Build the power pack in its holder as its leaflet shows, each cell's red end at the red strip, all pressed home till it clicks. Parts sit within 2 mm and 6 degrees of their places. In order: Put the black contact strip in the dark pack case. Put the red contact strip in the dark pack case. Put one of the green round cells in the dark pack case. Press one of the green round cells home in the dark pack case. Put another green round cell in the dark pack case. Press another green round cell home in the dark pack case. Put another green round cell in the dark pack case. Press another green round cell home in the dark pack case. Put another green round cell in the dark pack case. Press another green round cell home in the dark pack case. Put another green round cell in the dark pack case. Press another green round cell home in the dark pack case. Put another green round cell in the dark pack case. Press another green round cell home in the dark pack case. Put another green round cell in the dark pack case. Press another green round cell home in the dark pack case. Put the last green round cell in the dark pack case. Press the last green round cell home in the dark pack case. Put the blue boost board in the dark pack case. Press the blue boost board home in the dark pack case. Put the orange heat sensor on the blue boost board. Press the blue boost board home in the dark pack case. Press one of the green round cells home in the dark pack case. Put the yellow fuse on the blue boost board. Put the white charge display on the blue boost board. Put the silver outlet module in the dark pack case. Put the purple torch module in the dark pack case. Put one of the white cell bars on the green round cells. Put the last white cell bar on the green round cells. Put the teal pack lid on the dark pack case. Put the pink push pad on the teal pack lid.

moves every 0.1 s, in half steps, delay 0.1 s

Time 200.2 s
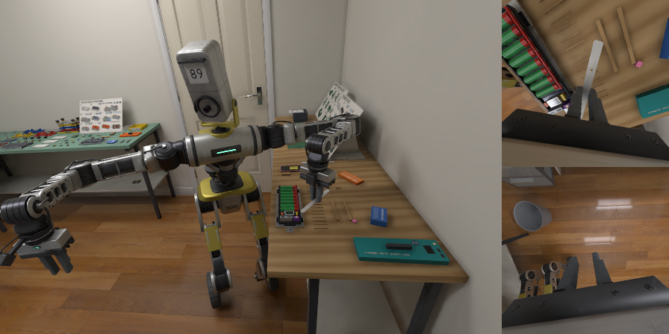C528 R349635369500600500400500491027e336594439 L542635430500600500570500428013e587587486

hold
hold
hold
L501500498
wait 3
B496500504
B485500514
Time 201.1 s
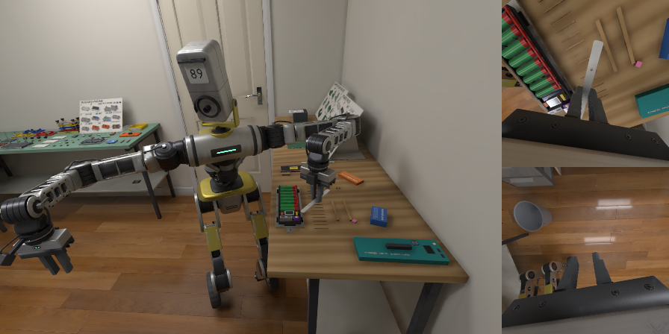C528 R349635369500600500400500491027e336594439 L543635430500600500570500428013e587587486

B470499528
R500498503 B457498541
R502498501 L499498504 B447498550
L500498503 B443498554
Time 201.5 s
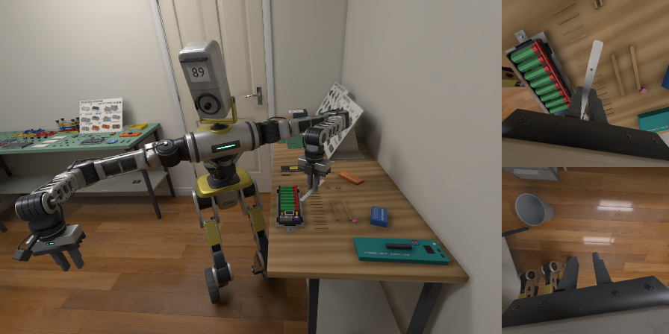C528 R357635373500600500402500482027e337594440 L544635452500600500576500435013e584587507

B444497554
B449497549
B459498539
B473499526
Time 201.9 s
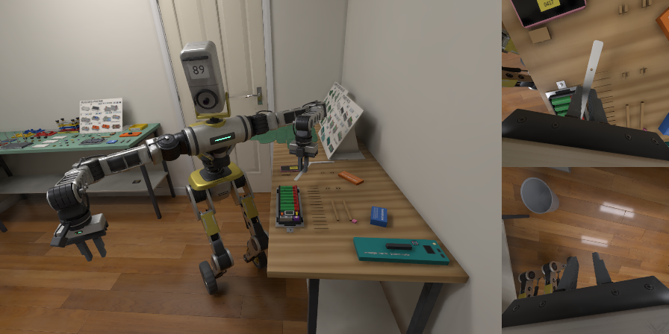C528 R369635381500600500406500467027e339594445 L541634488500600499585500448013e572587550

L501502496 B489500512
R498502499 B499500510
R498502499 B502500518
R501500498 B501500526
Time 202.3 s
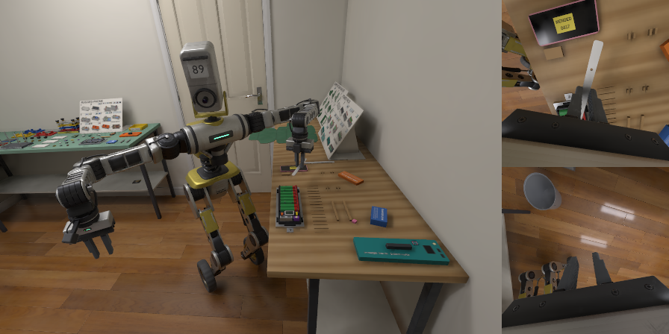C528 R373635382500600500407500463027e339594445 L540635497500600500588500452013e566587563

B500500520
R500500500
hold
hold
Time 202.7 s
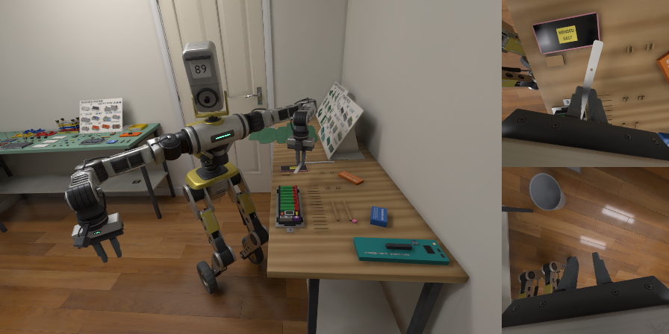C528 R380635379500600500409500458027e344594440 L542635501500600500590500456013e565587570

hold
hold
L488502482500498500500
L477504459500494500500
L462506432500486500500
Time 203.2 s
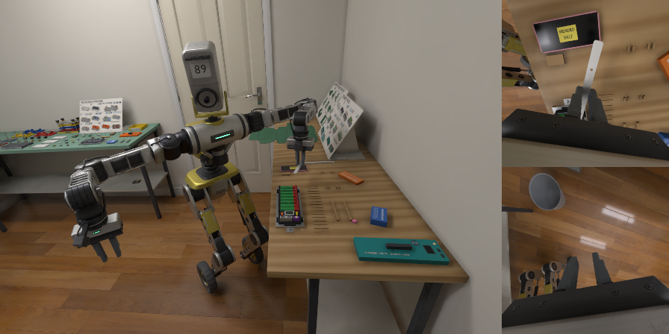C528 R380635379500600500409500458027e344594440 L541635500500600500590500456013e565587568

L451508414500480500500
L444510402500476500500
L444510399498472499500e486480380
L444510399498472499500
